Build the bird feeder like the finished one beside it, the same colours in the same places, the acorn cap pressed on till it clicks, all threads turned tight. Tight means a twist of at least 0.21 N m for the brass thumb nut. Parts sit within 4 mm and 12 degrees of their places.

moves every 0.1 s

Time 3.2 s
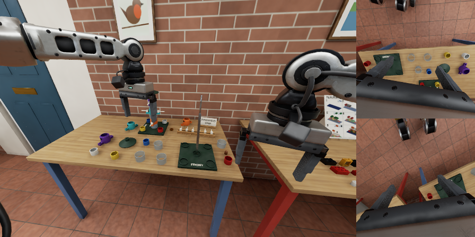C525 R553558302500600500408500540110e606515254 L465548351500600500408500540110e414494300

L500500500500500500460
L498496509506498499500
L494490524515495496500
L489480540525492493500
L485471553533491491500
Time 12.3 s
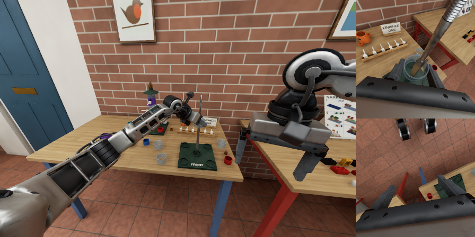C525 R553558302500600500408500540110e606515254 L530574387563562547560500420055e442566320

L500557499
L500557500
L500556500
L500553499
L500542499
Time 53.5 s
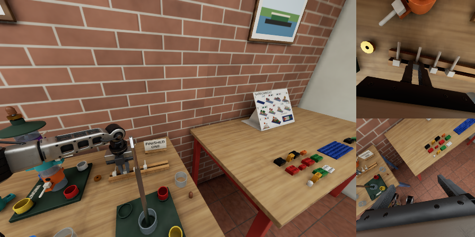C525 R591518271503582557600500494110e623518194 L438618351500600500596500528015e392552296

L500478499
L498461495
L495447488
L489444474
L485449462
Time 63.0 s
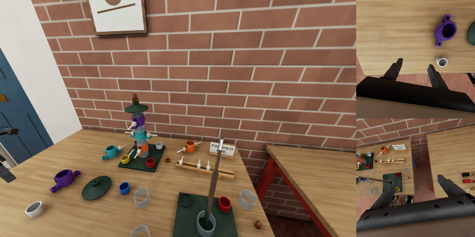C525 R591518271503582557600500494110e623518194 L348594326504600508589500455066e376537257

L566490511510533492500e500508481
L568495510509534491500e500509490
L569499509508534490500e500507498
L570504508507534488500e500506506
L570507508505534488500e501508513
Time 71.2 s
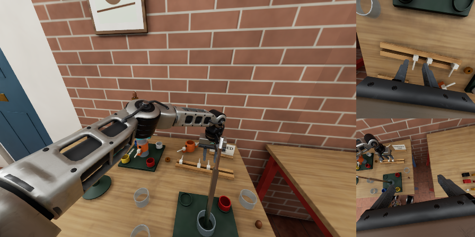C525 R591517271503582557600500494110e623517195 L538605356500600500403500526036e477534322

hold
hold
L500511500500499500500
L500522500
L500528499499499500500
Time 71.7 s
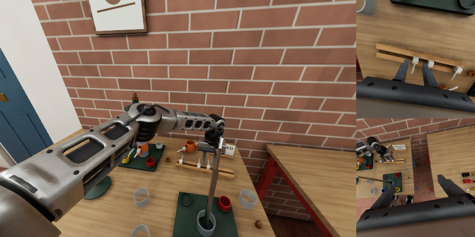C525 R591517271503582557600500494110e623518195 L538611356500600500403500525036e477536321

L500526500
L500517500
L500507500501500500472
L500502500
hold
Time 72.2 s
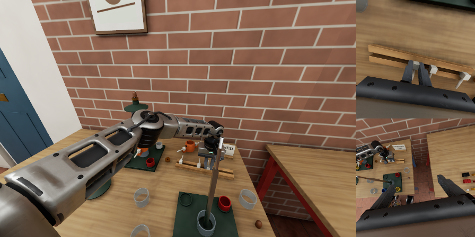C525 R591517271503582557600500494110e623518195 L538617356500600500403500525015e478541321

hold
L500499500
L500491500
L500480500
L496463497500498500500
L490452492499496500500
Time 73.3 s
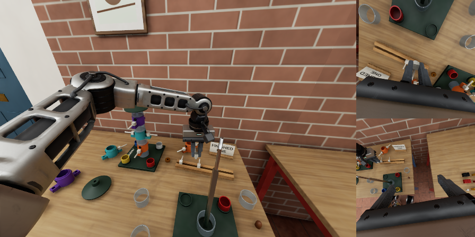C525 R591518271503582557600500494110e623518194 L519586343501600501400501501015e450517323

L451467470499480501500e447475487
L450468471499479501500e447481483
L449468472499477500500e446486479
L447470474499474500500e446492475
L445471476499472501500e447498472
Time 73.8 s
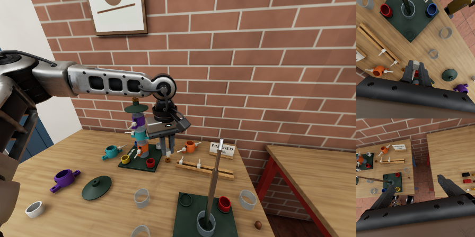C525 R591518271503582557600500494110e623518194 L489567327501600501410501457015e421508313

L443473479499468501500e447505469
L441477483499463501500
L440485491499457501500
L441493500499453501500
L442503512499453501500
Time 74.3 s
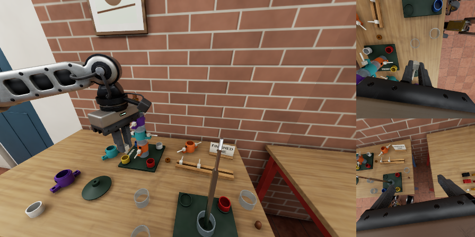C525 R591518271503582557600500494110e623518194 L458559322501600501463501407015e394518297

L443513523499455500500
L445521531499460500500
L448526536499465501500
L453529539500470502500
L455532540500473501500
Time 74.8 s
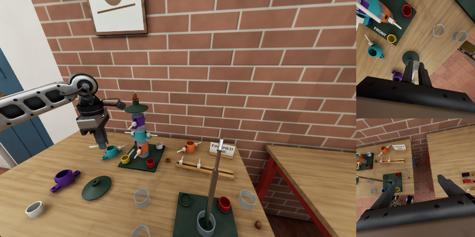C525 R591518271503582557600500494110e623518194 L433569338501600500523499403015e385534288

L457534542500476501500
L458534543500478501500
L460535544501480501500
L461536544501481501500
L463537543501482501500
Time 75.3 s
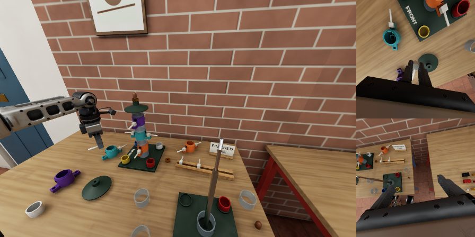C525 R591518271503582557600500494110e623518194 L410589362501600499562499422015e388533292

L464539542501484501500
L468544535501487501500e523507531
L473547527501491501500
L482541515501495501500
L490527507
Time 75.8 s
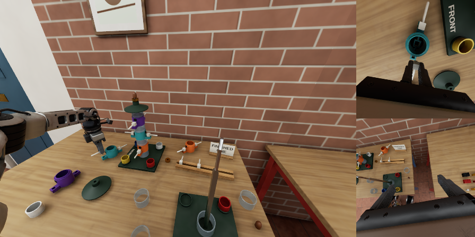C525 R591518271503582557600500494110e623518194 L398610376501600500575499434015e399536306

L495514502
L498505501
hold
hold
L500507502499501500500
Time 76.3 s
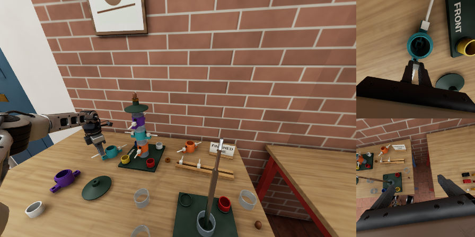C525 R591518271503582557600500494110e623518194 L397612376500600500575500434015e400537307

L500513503499502500500
L501515503500502500500
L500512501
L500507500
hold
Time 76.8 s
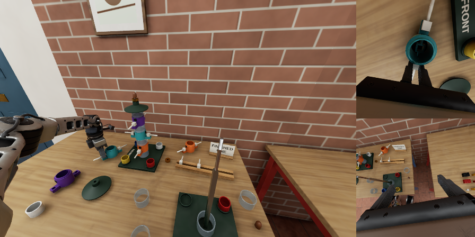C525 R591518271503582557600500494110e623518194 L397619377500600500573500432015e403540309

hold
hold
hold
L500500500500500500521
hold
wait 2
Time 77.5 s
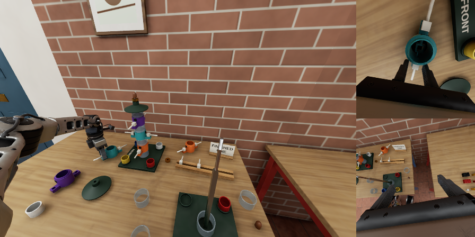C525 R591518271503582557600500494110e623518194 L397619377500600500573500432036e403540309

L500495500
L500487500
L502476497500501500500
L506465493500503500500
L513461484500506500500
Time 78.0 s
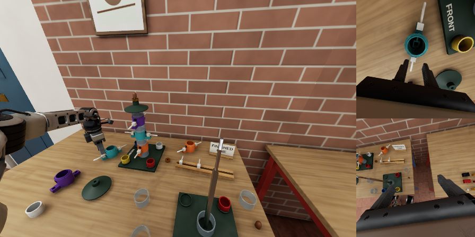C525 R591518271503582557600500494110e623518194 L398609376500600500572500430036e399536306

L523463472499511500500
L530466463499515500500
L534466460500517500500
L536466459500518500500
L537467458499519500500
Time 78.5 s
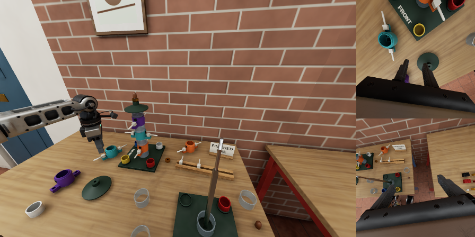C525 R591518271503582557600500494110e623518194 L414590357500600501551501414036e386535290

L538467458499521500500
L539468459499522499500
L541469461498524499500
L543470462498527500500
L547473463499531500500
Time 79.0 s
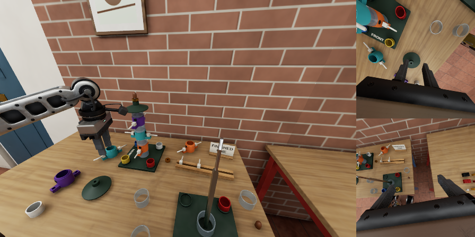C525 R591518271503582557600500494110e623518194 L437571334499600501505501400036e385535287

L550476465499536499500e513480517
L552482472498541499500
L553489481498545500500
L556501492498546500500
L558512504499545499500
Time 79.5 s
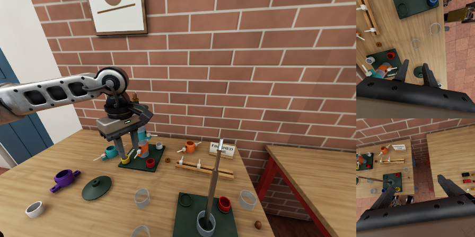C525 R591518271503582557600500494110e623518194 L465565324499600500433500426036e396523300

L558521513499541499500
L556527520499536499500e549491535
L554530524499532499500e550496531
L552533527499528499500e551503528
L550535529500525499500e551510525
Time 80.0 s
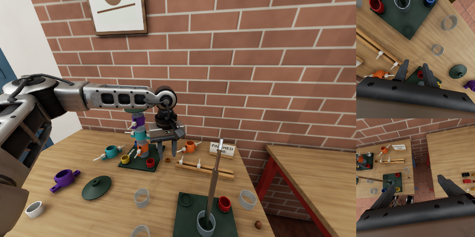C525 R591518271503582557600500494110e623518194 L493580336499600499403499477036e421519318

L549535531500523499500e552514521
L548536532500521499500e553519517
L546537533500519499500e552521512
L544537532500518499500
L542536531500517499500
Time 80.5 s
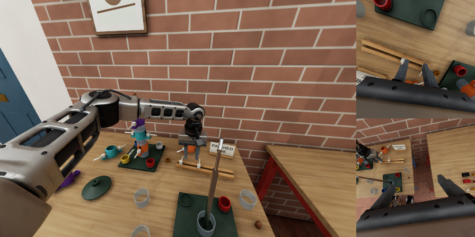C525 R591518271503582557600500494110e623518194 L517598352499600499401499514036e449528326

L535531527500514499500
L525522519501509499500
L514513511501505499500
L506506504
hold
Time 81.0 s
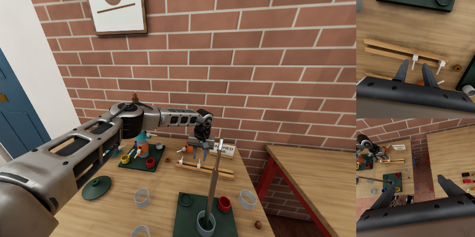C525 R591518271503582557600500494110e623518194 L526606359500600499403500526036e465536325

L501501500
hold
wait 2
L500512499
L500523498
L500527499
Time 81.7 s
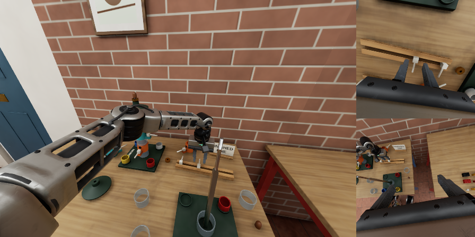C525 R591518271503582557600500494110e623518194 L527611359500600500403500526036e465539325

L500525500
L500517500
L500507500500500500472
L500501500
hold
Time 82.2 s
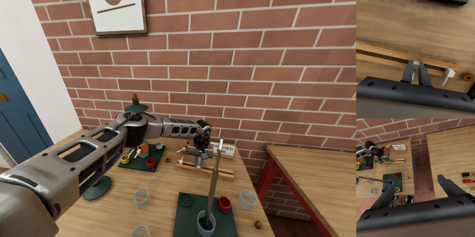C525 R591518271503582557600500494110e623518194 L527618359500600499403500525015e467543324

hold
L500499500
L500491500
L500481500
L496469498500498500500
L489462495500494500500
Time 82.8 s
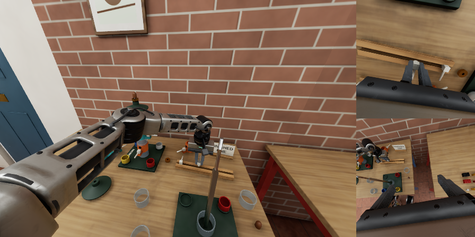C525 R591518271503582557600500494110e623518194 L526611359500600500403500524015e464539325

L477467490500488500500
L464479485500482500500
L451491480499475501500e447483499
L443497477499470501500
L439500477499468500500
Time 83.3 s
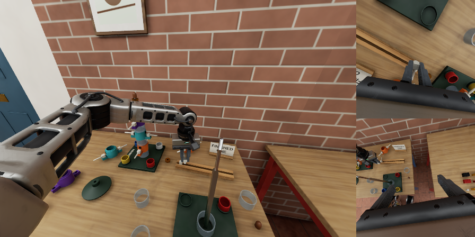C525 R591518271503582557600500494110e623518194 L505601350500600500401500487015e439529325

L438501478500466500500
L438501479499465501500
L437500480499464501500
L436500482500463500500
L437500483500462500500
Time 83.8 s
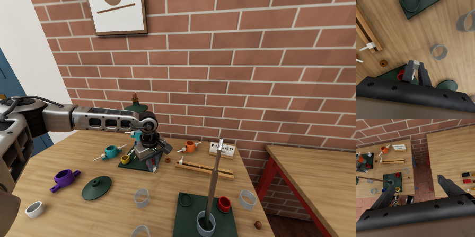C525 R591518271503582557600500494110e623518194 L472600339501600500429501429015e406530312

L437500484499460501500
L436500486499460501500
L436500488500460501500
L436499490500460501500
L435499491500460501500
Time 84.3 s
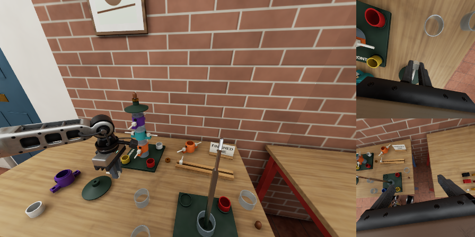C525 R591518271503582557600500494110e623518194 L438600332500600500496500400015e383539285

L435500493500461500500e482520449
L435500495499462500500e488521455
L435500497499463501500e493518463
L435500500500464501500
L435500502500465501500
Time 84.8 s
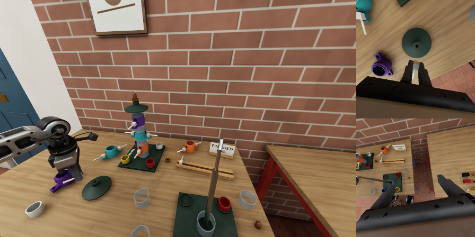C525 R591518271503582557600500494110e623518194 L406600329501600499557499418015e377548262

L435501504500467501500e499503488
L437505506500470501500e500503497
L447516506500476501500e501503501
L461525504500483501500
L476526503500491501500
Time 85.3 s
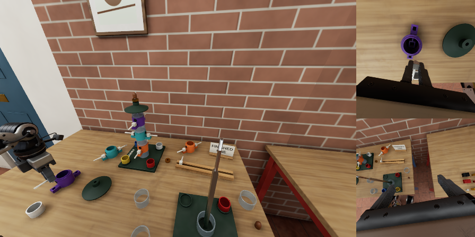C525 R591519271503582557600500494110e623518194 L373607331501600499592499462015e377550260

L489521502
L496512501501500501500
L499504500
hold
hold
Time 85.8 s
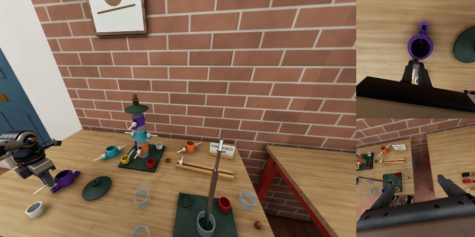C525 R591519271503582557600500494110e623518194 L370613332500600500593500464015e377550260

hold
hold
L500507500
L501513501
L500515501
L500513500
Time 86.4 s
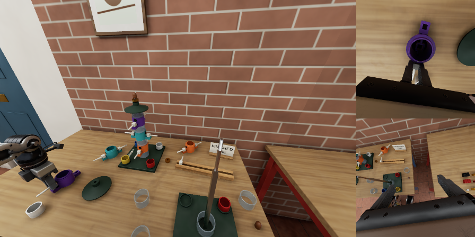C525 R591519271503582557600500494110e623518194 L370618332500600500593500464015e377549261

L500508500
hold
hold
hold
L500500500500500499521
hold
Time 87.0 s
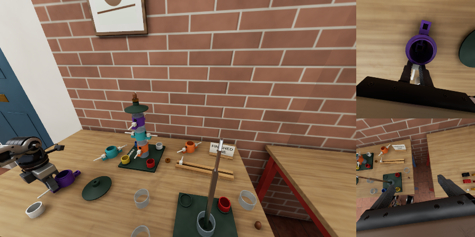C525 R591519271503582557600500494110e623518194 L370619332500600500593500464035e377549262

hold
hold
L500495500
L500488500e500504497
L500480499500502500500
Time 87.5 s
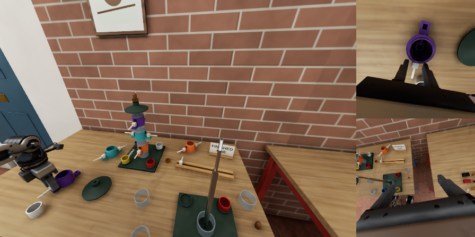C525 R591519271503582557600500494110e623518194 L370618332500600500593499464036e377550261

L500473499501505500500
L499476497502511499500
L499486494503520498500
L499495491505529496500e500506485
L498500488506538495500e501509482
